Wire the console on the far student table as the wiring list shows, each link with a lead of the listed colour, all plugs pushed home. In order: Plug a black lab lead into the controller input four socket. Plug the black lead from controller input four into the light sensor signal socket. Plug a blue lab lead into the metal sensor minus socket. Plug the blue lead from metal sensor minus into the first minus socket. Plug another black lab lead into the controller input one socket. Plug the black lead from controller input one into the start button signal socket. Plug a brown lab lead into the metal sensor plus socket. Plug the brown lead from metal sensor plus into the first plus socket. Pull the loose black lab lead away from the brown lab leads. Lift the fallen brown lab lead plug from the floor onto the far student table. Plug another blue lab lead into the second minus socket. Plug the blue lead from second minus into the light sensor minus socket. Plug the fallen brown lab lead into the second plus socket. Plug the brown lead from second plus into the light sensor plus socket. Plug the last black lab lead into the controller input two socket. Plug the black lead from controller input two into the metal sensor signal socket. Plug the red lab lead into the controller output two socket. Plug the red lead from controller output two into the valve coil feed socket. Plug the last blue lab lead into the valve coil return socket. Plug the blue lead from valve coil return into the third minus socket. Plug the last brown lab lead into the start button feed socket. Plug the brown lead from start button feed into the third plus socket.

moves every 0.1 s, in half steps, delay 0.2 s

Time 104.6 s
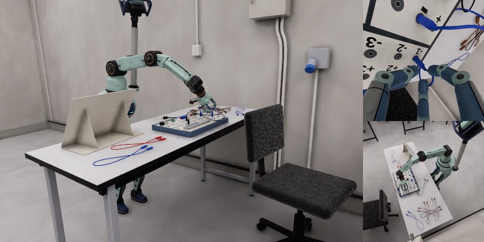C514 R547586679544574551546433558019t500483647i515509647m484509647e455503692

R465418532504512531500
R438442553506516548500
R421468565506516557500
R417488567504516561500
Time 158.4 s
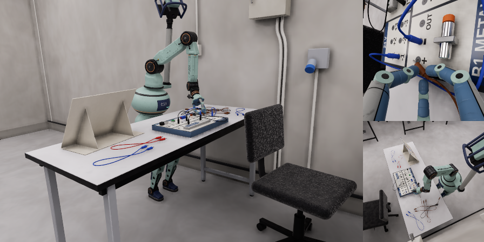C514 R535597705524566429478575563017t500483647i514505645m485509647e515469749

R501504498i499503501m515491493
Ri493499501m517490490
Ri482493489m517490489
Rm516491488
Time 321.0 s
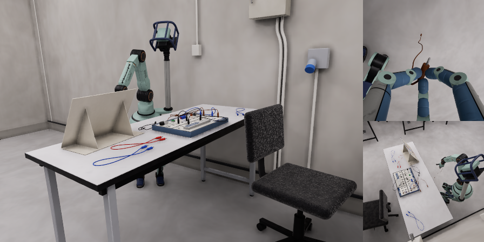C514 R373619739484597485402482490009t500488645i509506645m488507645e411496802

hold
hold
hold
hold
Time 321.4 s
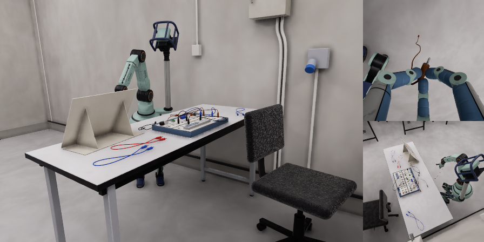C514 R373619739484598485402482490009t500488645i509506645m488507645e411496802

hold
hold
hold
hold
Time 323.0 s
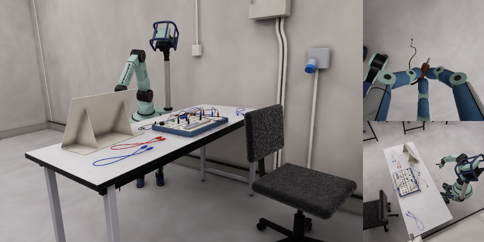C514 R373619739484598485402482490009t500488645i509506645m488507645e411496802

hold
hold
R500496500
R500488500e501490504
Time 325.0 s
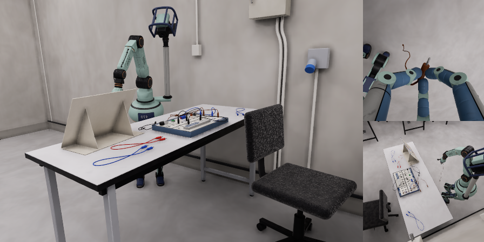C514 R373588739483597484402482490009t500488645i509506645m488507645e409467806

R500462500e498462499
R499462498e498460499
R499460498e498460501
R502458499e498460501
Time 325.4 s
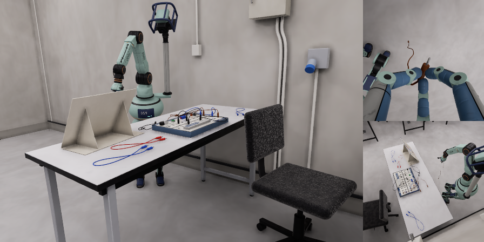C514 R373580739483597484402482490009t500488645i509506645m488507645e408458806

R502456499e498458501
R500456500e498458501
R500458500e498458499
R500456500e498456499
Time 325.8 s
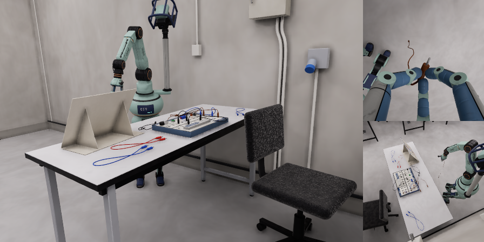C514 R373572739483597484402482490009t500488645i509506645m488507645e408449806

R499454498e498454499
R500460500e496456495
R500470500e495458489
R500478500e494464487
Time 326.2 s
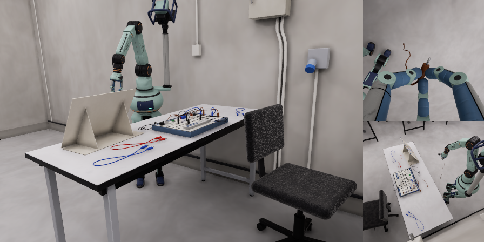C514 R373561739483597484402482490009t500488645i509506645m488507645e408439806

R501488502e495478491
R499496504502500499500
hold
hold
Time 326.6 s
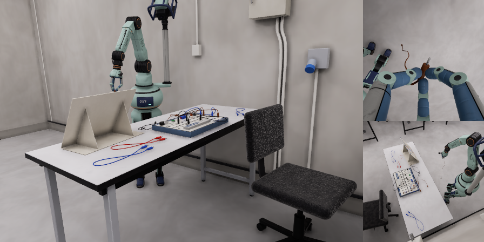C514 R373556739483597484402482490009t500488645i509506645m488507645e407432803

hold
hold
hold
hold
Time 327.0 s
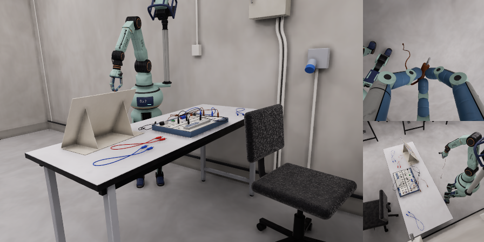C514 R373556739484598485402482490009t500488645i509506645m488507645e407432804

hold
hold
hold
hold
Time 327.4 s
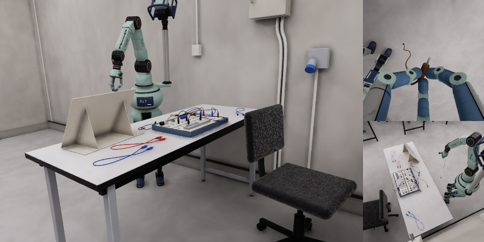C514 R373556739484598485402482490009t500488645i509506645m488507645e407432804

hold
hold
hold
hold
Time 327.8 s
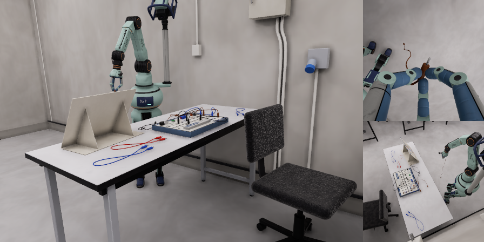C514 R373556739484598485402482490009t500488645i509506645m488507645e407432804

hold
hold
hold
hold
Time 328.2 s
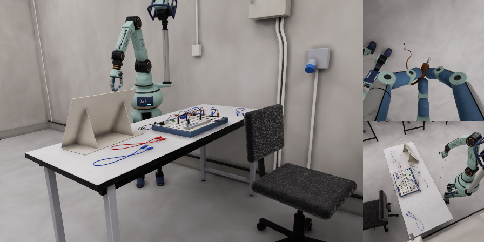C514 R373556739484598485402482490009t500488645i509506645m488507645e407432804

hold
hold
hold
hold
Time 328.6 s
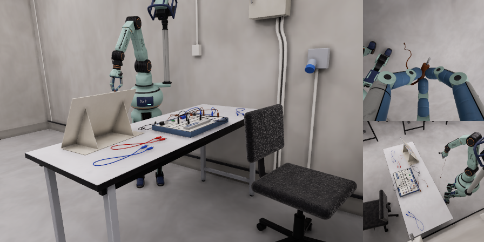C514 R373556739484598485402482490009t500488645i509506645m488507645e407432804

hold
hold
hold
hold
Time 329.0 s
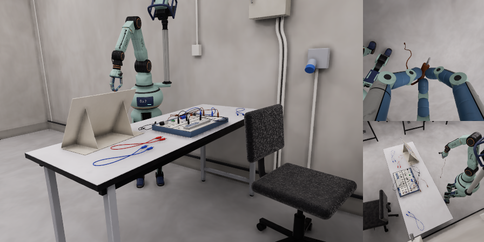C514 R373556739484598485402482490009t500488645i509506645m488507645e407432804

hold
hold
hold
hold
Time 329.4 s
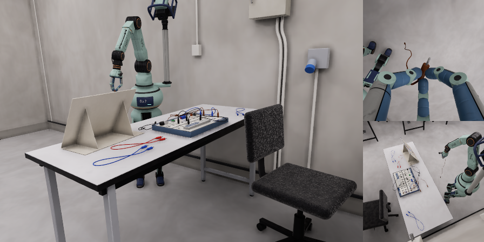C514 R373556739484598485402482490009t500488645i509506645m488507645e407432804

hold
hold
R502460491492502502500
R502420485484506503500
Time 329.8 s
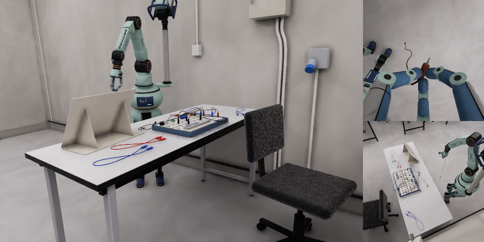C514 R373556739484598485402482490009t500488645i509506645m488507645e407432804

R502402485482506503500
R501404483482506503500
R500404479482506503500
R500404479482506503500
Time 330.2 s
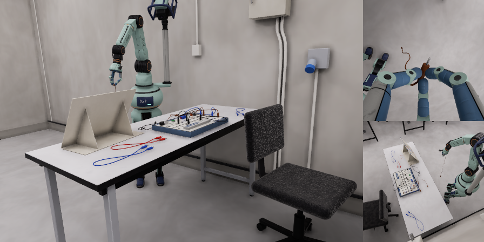C514 R373542737481595477402479494009t500488645i509506645m488507645e410428814

R501402483482506503500
R501402483482506501500
R501404481482506501500
R500402479482506501500
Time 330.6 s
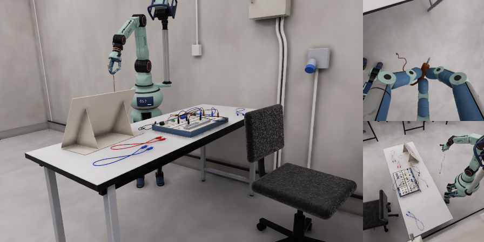C514 R373520732478591465403477502009t500488645i509506645m488507645e415425827

R501402481482504501500
R501404481482504501500
R501404481482506501500
R503404480482506501500
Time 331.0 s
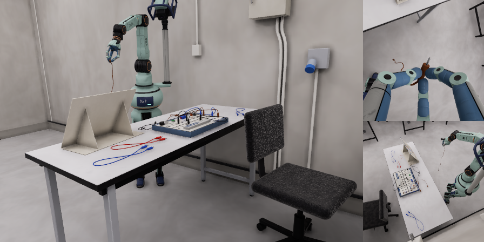C514 R373502729476586455403477508009t500488645i509506645m488507645e419424836

R503404480484504501500
R501404481484504501500
R503404480484502501500
R511406480483500499500
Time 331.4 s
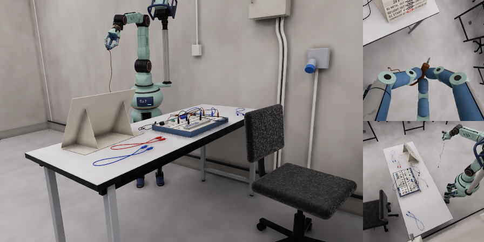C514 R374477724473578444404478516009t500488645i509506645m488507645e420424841

R525410480483498499500
R540418480485496498500
R559430480488490495500
R576446482491484492500
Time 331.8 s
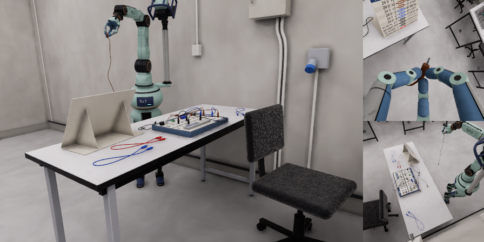C514 R376457720473571435404480519009t500488645i509506645m488507645e421424842

R588466486495482491500
R595482488500480492500
R597494490503480491500
R599500489505478488500
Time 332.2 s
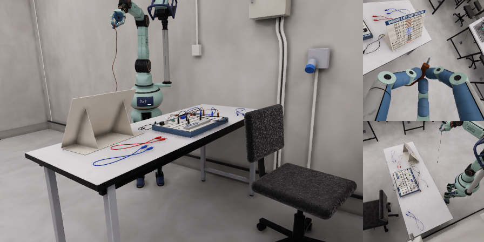C514 R392444716482567428402486511009t500488645i509506645m488507645e419424843

R593504491507480489500
R587504491507480489500
R572504491506484492500
R558502493505488494500
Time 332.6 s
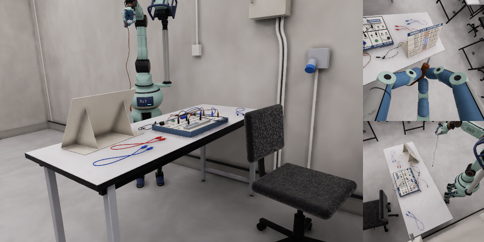C514 R413444714497570429400492496009t500488645i509506645m488507645e416424841

R549502496505490494500
R544502495503490495500
R543502496503490495500
R539502497503490495500
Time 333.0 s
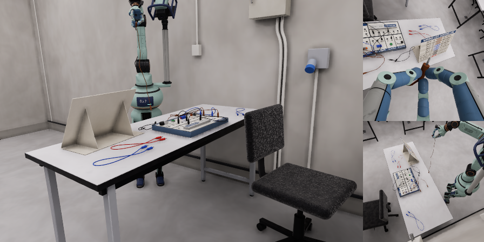C514 R426444712506573432401496487009t500488645i509506645m488507645e415424837

R524500497
R508500500
hold
hold
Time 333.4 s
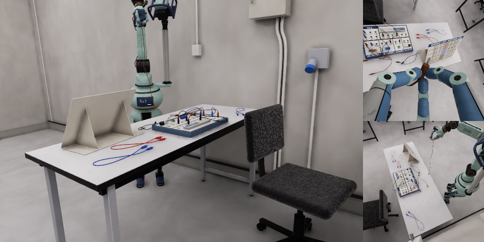C514 R435444711513574434402500480009t500488645i509506645m488507645e415424835

hold
hold
hold
hold
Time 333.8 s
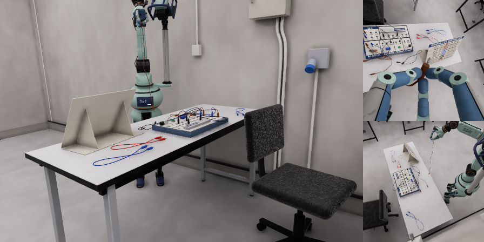C514 R435444712514574434402500480009t500488645i509506645m488507645e415424835

hold
hold
hold
hold
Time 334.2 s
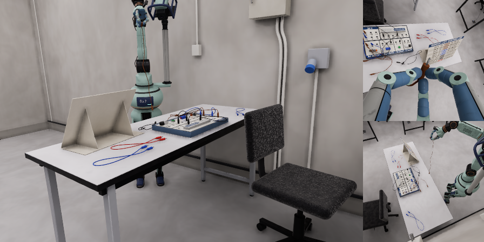C514 R435444712514574434402500480009t500488645i509506645m488507645e415424835

hold
hold
hold
hold
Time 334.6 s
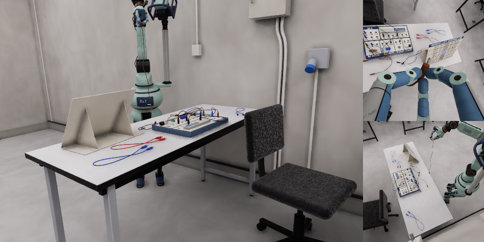C514 R435444711514574434402500480009t500488645i509506645m488507645e415424835

hold
hold
hold
hold
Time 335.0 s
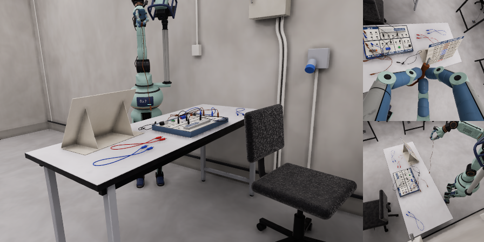C514 R435444711514574434402500480009t500488645i509506645m488507645e415424835

hold
hold
hold
hold
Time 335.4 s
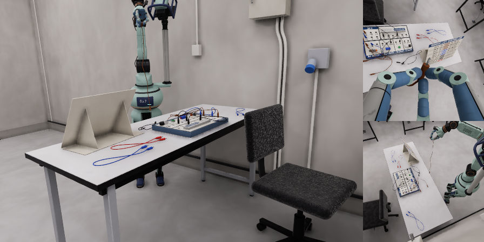C514 R435444711514574434402500480009t500488645i509506645m488507645e415424835

B500500501
B501501506
B502502516
B503503529
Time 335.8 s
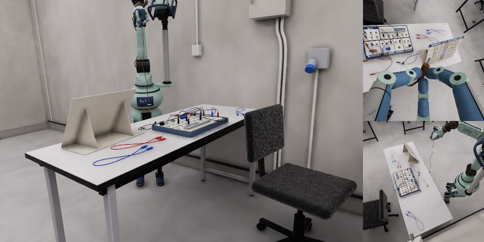C514 R435444712514574434402500480009t500488645i509506645m488507645e415424835

B503505541
B504506551
B505507559
B506508566
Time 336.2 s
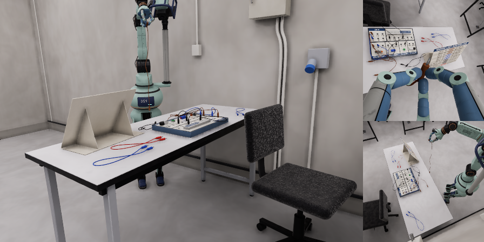C514 R446444712519574435404500472009t500488645i509506645m488507645e417424834

R500500498 B507509572
B507510576
B507510577
B507510577
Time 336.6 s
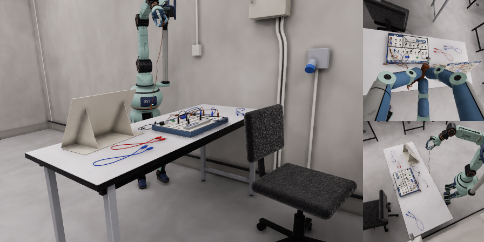C514 R474444719531574440411500454009t500488645i509506645m488507645e421424832

B506509575
B506509571
B506508566
B505507559
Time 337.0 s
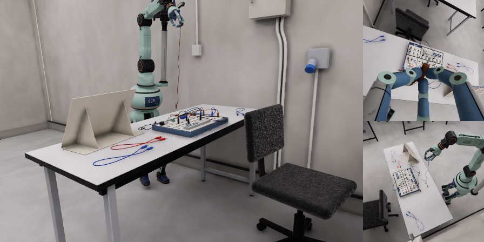C514 R501444731542574448422500437009t500488645i509506645m488507645e426424831

B504506549
B504505539
B503503528
B502502516
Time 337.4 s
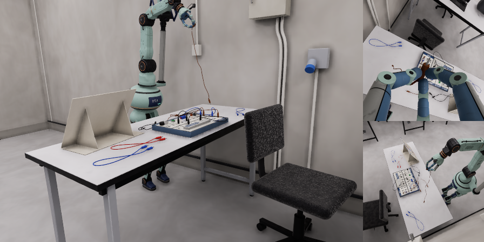C514 R524444749552574457437500422009t500488645i509506645m488507645e430424832

hold
hold
hold
hold
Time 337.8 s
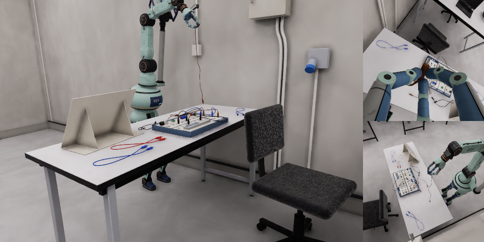C514 R530444755555574461442500419009t500488645i509506645m488507645e432424832

hold
hold
hold
hold
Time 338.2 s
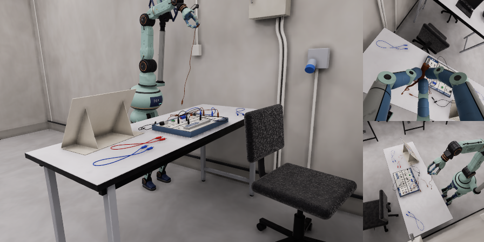C514 R530444755555574461442500419009t500488645i509506645m488507645e432424832

hold
hold
hold
hold
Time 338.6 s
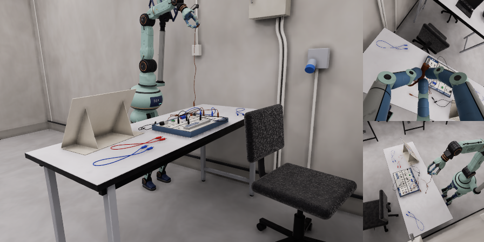C514 R530444755555574461442500419009t500488645i509506645m488507645e432424832

hold
hold
hold
hold
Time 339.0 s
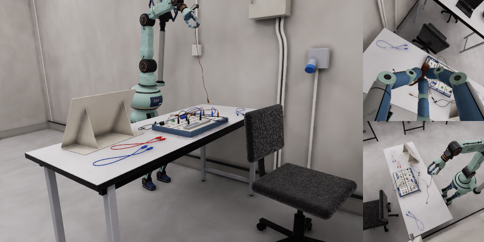C514 R530444755555574461442500419009t500488645i509506645m488507645e432424832

hold
hold
hold
hold
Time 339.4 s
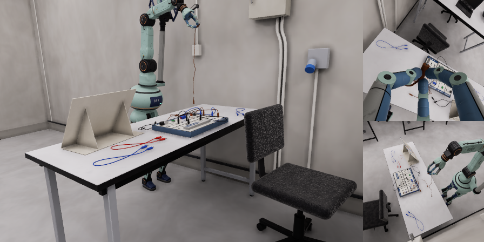C514 R530444755555574461442500419009t500488645i509506645m488507645e432424832

hold
hold
hold
hold
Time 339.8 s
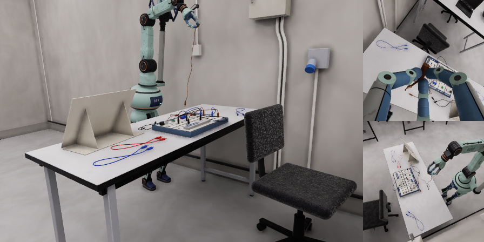C514 R530444755555574461442500419009t500488645i509506645m488507645e432424832

hold
hold
hold
hold
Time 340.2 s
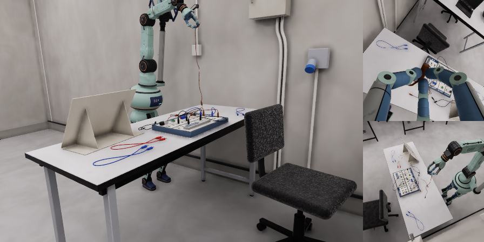C514 R530444755555574461442500419009t500488645i509506645m488507645e432424832

hold
hold
hold
hold
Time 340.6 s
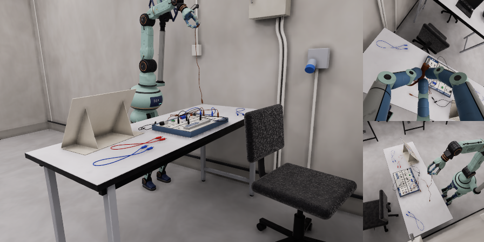C514 R530444755555574461442500419009t500488645i509506645m488507645e432424832

hold
hold
hold
hold
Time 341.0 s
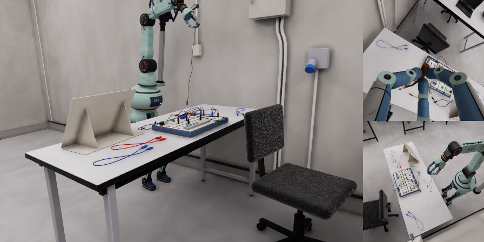C514 R530444755555574461442500419009t500488645i509506645m488507645e432424832

hold
hold
hold
hold
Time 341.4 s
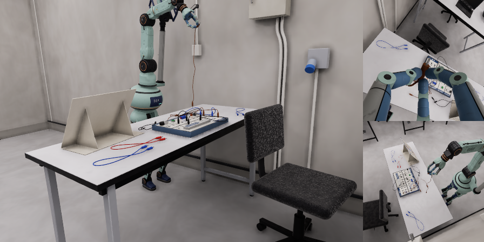C514 R530444755555574461442500419009t500488645i509506645m488507645e432424832

hold
hold
hold
hold
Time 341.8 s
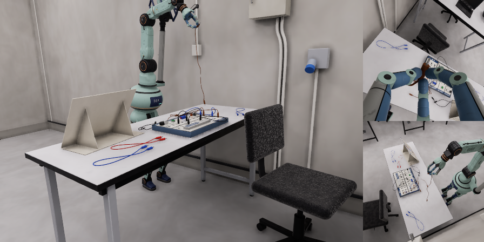C514 R530444755555574461442500419009t500488645i509506645m488507645e432424832

hold
hold
hold
hold
